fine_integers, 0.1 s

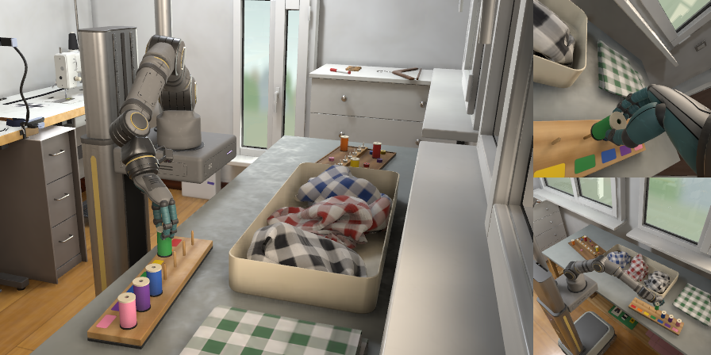R 296 -559 130, 4 -3 -100, 79 -61 5, 22, tips 13 20 105, 21 55 106, 5 54 105. Base. Camera 774 -1443 580, -28 91 -32, 95 30 2
29647,-55905,12952,27759,13661,344,2177,1308,1992,10466,2063,5495,10585,461,5363,10520,0,0,0

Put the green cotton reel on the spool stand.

29658,-56025,12208,27768,13661,490,729,1533,3750,9968,1868,4337,10212,454,4776,10314,-4,-15,0
